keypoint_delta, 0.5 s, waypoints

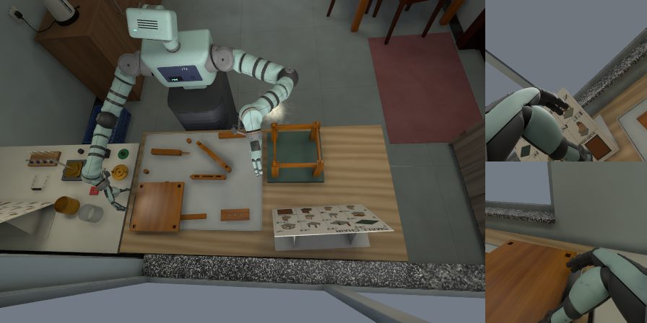R -712 1136 285, 69 73 3, -6 9 -99, 81, tips 13 -11 103, 18 89 104, 3 90 105. L -54 936 356, 7 94 -33, -14 34 93, 68, tips 12 0 105, 18 -81 106, 3 -80 106. Base. Camera 2007, -11 92 37, 99 12 0

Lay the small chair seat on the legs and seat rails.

R482535499489517489495498488t500500500i500500500m500500500 L425534420438495532440506502t500510498i500491498m500490499 B500500500
